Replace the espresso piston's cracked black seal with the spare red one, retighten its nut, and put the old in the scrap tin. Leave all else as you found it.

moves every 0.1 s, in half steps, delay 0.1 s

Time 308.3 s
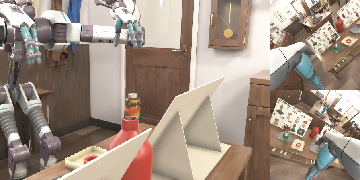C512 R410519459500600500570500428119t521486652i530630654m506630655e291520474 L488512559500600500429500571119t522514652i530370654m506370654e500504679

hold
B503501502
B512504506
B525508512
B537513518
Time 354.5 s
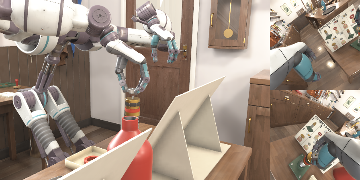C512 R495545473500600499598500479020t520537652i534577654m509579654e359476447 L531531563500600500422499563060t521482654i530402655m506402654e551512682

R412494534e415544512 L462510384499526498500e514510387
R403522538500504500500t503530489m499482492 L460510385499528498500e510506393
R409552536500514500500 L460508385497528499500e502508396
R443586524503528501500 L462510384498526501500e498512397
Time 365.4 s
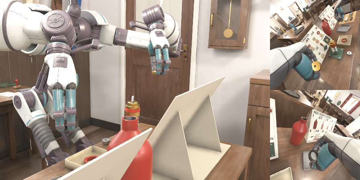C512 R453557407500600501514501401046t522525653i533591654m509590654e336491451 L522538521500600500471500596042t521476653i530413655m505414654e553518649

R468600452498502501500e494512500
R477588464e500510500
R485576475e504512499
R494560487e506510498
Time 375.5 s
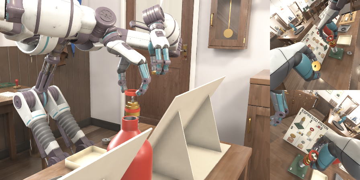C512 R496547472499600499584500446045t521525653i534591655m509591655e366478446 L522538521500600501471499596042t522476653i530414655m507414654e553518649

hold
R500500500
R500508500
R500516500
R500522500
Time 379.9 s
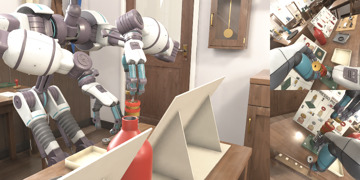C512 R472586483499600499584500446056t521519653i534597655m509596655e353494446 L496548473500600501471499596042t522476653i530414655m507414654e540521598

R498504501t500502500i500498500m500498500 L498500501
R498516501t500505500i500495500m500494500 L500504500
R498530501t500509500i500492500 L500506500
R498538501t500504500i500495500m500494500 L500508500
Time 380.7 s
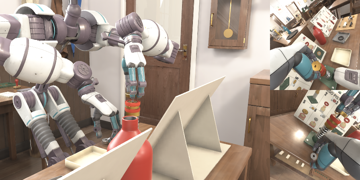C512 R472596484499600499584500446038t522528653i534587655m509586655e355498446 L496551473500600500471500596042t522476653i530414655m507414654e540522598

R500516500t500506499i499496500m500497499 L500510500
R500510500t500499500i499500500m500500499 L500510500
Rt499500500i500501500m500501500 L500510500
Rt500499501 L500510500
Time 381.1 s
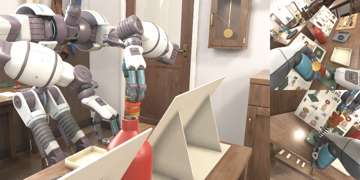C512 R472598484500600499584500446034t522530653i533584654m509585654e356499446 L496553473500600501471500596042t522476653i530414655m507414654e539524599

L500510500
Ri500502500 L500508500
L500504500
hold
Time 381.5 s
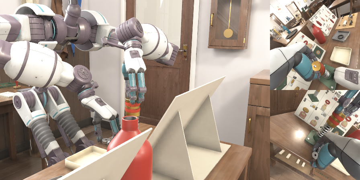C512 R472598484500600499584500446035t521530654i533585654m509586654e356500446 L496555473500600500471500596042t522476653i530414655m507414654e539525599

Ri501502501
Ri501502501
Ri501503501
Rt500503500i500500501m500499501 L500502500t501489498i500508498m500503499
Rt500507499i500496500m500496500 Lt500496500i500503500m500501500
Ri500495500m500495500 Lt500501500i500499500m500499500
Rt500506500i500494500m500495500
Ri500494500m500499500 Lt500501500i500499500m500499500
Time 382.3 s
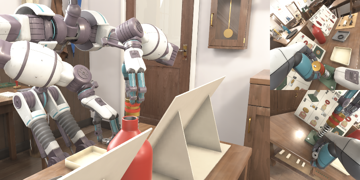C512 R471598484500600499584500446029t521532654i534583655m509582654e356499446 L496555473500600500471500596044t521477653i530413655m506413654e539525599

Rt500506500i500494500m500501500 Lm500499500
Rt500505499i500498499 Lt500503500i500497500m500497500
Rt501516496i499493498m500493498 Lt500506500i500491500m500491500
Rt503529491i498488496m499487496 Lt500504500i500491499m500492500
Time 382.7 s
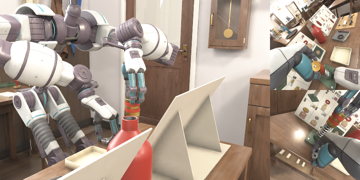C512 R471598484500600499584500446026t521533654i534578655m509582654e356499446 L496555473500600500471500596047t521479653i530411655m506411654e539525599

Rt504538485i497483494m499484493 Lt500501500i500495500m500495500
Rm499487494 Lt500498500
R503502497499500498500t504538485i497483494m499486494 Li500501500
Rt505536487i497482494
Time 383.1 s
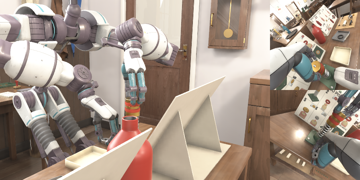C512 R471598484499600499584500446020t521537653i534577655m509578654e356499446 L496555473500600500471500596058t521482653i530403655m506403655e539525599

Rt505535487
hold
hold
R500498500 L500494500
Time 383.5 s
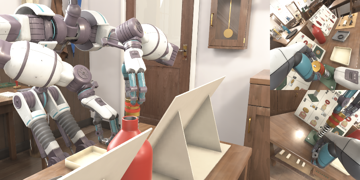C512 R471598484500600499584500446020t521537653i534578655m508578654e356499446 L496555473500600500471500596056t521481653i530404655m506403655e539525599

R500494500 L500486500
R500486500 L500476500
R500482500 L501470502
R500478500 L505456513500498500500e511470507
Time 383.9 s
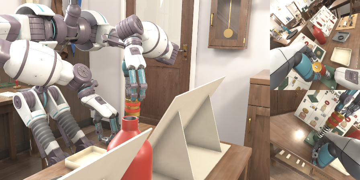C512 R471596484500600499584500446020t521537653i534578655m508578654e355499446 L496552473500600500471500596056t521481653i530404655m506403655e539524599

R500474500 L510446530500494500500
R500452500500498500500 L527446567500488500500
R499428498500496500500 L541458600500482500500
R497410497500490500500 L548464621500478500500e540486598
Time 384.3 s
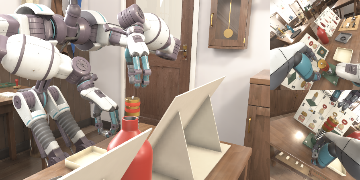C512 R471588483500600499585500447020t521537653i534578655m508578654e352497446 L500541483500600500464500593056t521480653i530404655m506403655e543519604

R494398494500482500500 L547470625503478501500e535486600
R492394490500476500500 L545474624503478501500e530488604
R492394488501474502500 L545476624503476501500e523488604
R494394487501474502500 L541480625504474501500e522486607
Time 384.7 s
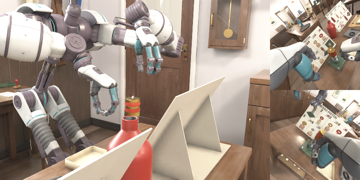C512 R470566482501600499591499459020t521537653i534578655m508578654e341492449 L510535510500600499449501586056t521480653i530404655m506403655e551517626

R499396485500474500500 L538480629504472501500e515484605
R521408482500480500500i496481493m500484494 L534482630502470499500e509486607
R550422479501488502500 L532484629502470499500e503486607
R579456477501496502500 L529490621504472501500e499486600
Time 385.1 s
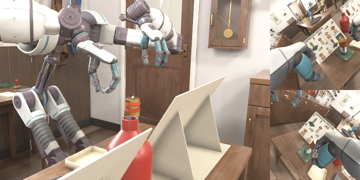C512 R472545479501600499597499474020t521537653i534578655m509579654e335489452 L518530537500600498432501574056t521480653i530404655m506403655e554514650

R595484476501504502500 L527490609504474501500e494480593
R590502479500508500500 L521492592503476501500e491458590
R574506483499504498500 L514492578503480501500e491458577
R549514487499492498500 L508492561503484501500e491472560
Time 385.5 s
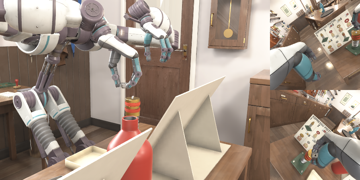C512 R491542474499600500596500472020t521537653i533578655m509579654e353481447 L524528560500600499420501560056t521480653i530404655m506403655e553509672

R527520493499484498500 L506496542503490501500
R513512495 L505496521502494499500
R504508499 L502502506502498499500
hold
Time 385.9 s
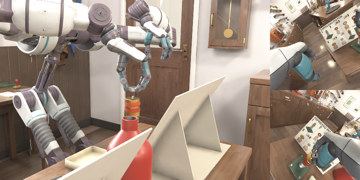C512 R496545473500600499598500480020t521537653i533578655m509579654e360480446 L525527567500600500416500554056t521480653i530404655m506403655e551506682

L500500500
hold
hold
R499504498
R499510496
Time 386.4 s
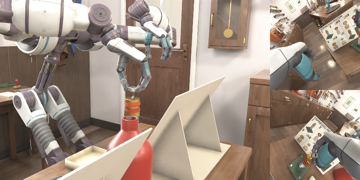C512 R496545473500600499598500479020t521537653i533578655m509579654e360480446 L525527567500600500416500554056t521480653i530404655m506403655e551506681

R499516496
R499516498
R500514500
R500510500500498500500
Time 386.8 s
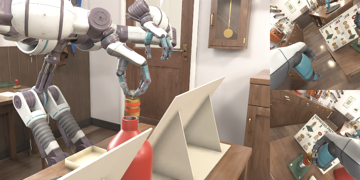C512 R496548472500600499598500479020t521537653i533578655m509579654e360482446 L525527567500600500416500554056t521480653i530404655m506403655e551506681

R500506500
R500506500
hold
hold
R499502498500514500500
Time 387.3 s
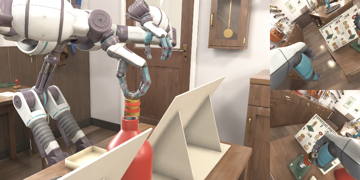C512 R496549472500600499598499480020t521537653i534578655m509578654e360482446 L525527567500600500416500554056t521480653i530404655m506403655e551506681

R499502498500530500500
R499502498501546502500e523486498
R499504498501562502500
R497504499499578503500e562494496
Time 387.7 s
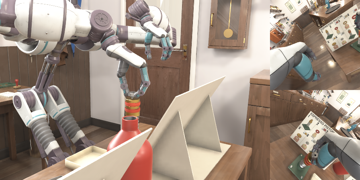C512 R496549472501600500592499461020t521537653i534578655m509578654e363481446 L525527568500600500416500554056t521480653i530404655m506403655e551506681

R497504499499590503500
R497504499499600503500
R497504499499608504500e623474508
R497504499499610504500
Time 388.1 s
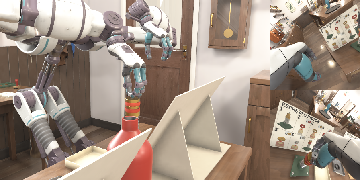C512 R496549472501600501550500413020t523537653i534578655m509578654e379479445 L525527568500600500416500554056t521480653i530404655m506403655e551506681

R498506501498610507500e626470522
R496506501498612507500e622438536
R496506499500612506500e603450536
R496504499500612506500
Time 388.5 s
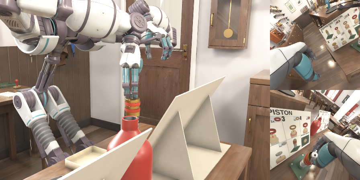C512 R496549472502600501470501405020t523536654i534578655m509577654e404471450 L525527567500600500416500554056t521480653i530404655m506403655e551505681

R496504499500612506500
R496506499501610504500e546520512
R496506501501610504500t501536486
R496504501501612504500
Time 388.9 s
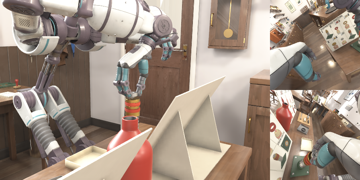C512 R496549472501600500409501458020t523536654i533577654m509576654e417472454 L525527567500600500416500554056t521480653i530404655m506403655e551506681

R496504501503612503500e491520493
R496504501503612501500
R497504503503610501500
R497504503504610501500e440514478
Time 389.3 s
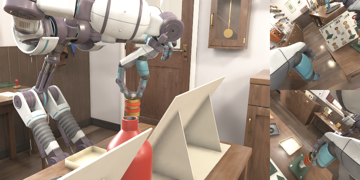C512 R496549472500600499408501539021t521535654i533576654m509577654e416476453 L525527567500600500416500554056t521480653i530404655m506403655e551506681

R499504503504612499500i498484494
R498502501504612499500
R498502501504612499500
R498502501504612499500e386502482
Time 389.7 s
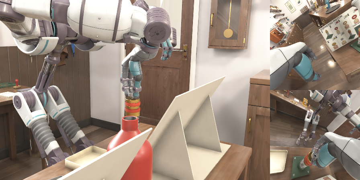C512 R496550472500600499466501594020t520535653i534576654m509577654e402478448 L525527567500600500416500554056t521480653i530404655m506403655e551506681

R500502500501612497500
R500502500501606497500
R500502500503598497500e403490500
R500500500502580495500t507536487m499484493
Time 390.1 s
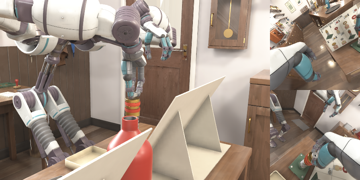C512 R496550473499600498546502589020t519536653i534576654m509578654e379478445 L525527568500600500416500554056t521480653i530404655m506403655e551506681

R500500500502542495500
R500500500501512497500
hold
hold
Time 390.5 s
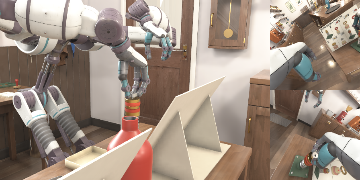C512 R496550472500600500574500567020t519536653i534576654m509578654e370476446 L525527567500600500416500554056t521480653i530404655m506403655e551506681

R500502500t504523494i498490497m499490496
Rt500504499i500498499m500498499
Rt500499500i500501500m500501500
R500502500
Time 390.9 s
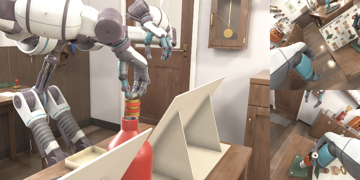C512 R496550473500600500574500567022t519535654i535577654m509578654e369476446 L525527567500600500416500554056t521480653i530404655m506403655e551506681

Rt500500499i500501500m500501500
R500502500500494500500t500500499
R500502500500464500500t500497500i500504500m500504500
R500500500500432500500t501493500i499508500m500508500
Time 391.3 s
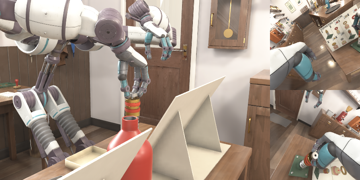C512 R496550473500600500573500568025t519533653i535578654m509580654e370476446 L525527567500600500416500554056t521480653i530404655m506403655e551506681

R500500500500410500500t502495500m500508500e584512498
R502500499500398500500t502498500m500504500
R503500501500392500500t501501500m500499500e613500510
R503500501501390502500
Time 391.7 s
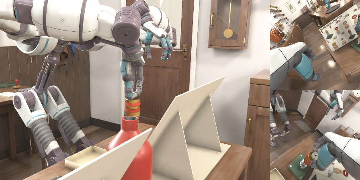C512 R496550472502600500520500598039t521528653i534586654m509588654e385479445 L525527567500600500416500554056t521480653i530404655m506403655e551506681

R501500502499388503500t500501500
R501500502497388503500e600490525
R503500501497390503500
R503498501496390501500e578464530
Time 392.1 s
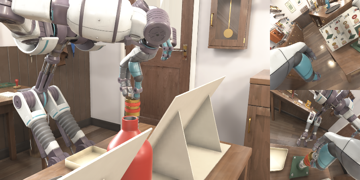C512 R496550472502600501442500581037t521529653i534586654m509586654e406479449 L525527567500600500416500554056t521480653i530404655m506403655e551506681

R501500502496390501500
R501498502496390501500
R500500500496390501500e521484512
R500498500498388501500
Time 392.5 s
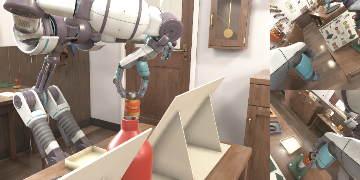C512 R496550473501600502401501513036t521529653i534586654m509586654e418474454 L525527568500600500416500554056t521480653i530404655m506403655e551506681

R498500501498388501500e485474501
R500498500497390499500
R500496500497390497500
R498498501497390497500e435482484
